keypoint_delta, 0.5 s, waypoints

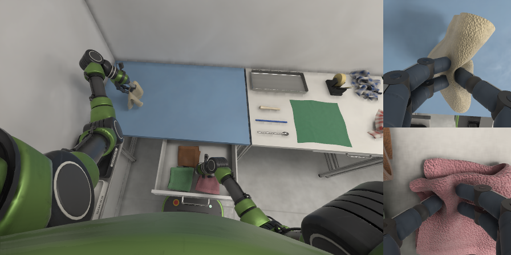R 82 1001 199, 14 99 -1, 99 -14 -9, 15, tips 0 -14 143, 12 18 145, -12 18 145. L -345 723 596, 2 98 17, 100 0 -9, 1, tips 0 15 144, 12 -4 146, -12 -3 145. Base. Head 6 63. Camera 1692, 0 89 45, 100 0 0

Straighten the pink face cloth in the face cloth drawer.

R502496499516498498486502501t500527485i500476490m500475490 L500500500496500501505500500t500471484i500523487m500522488 B500500500 E501500
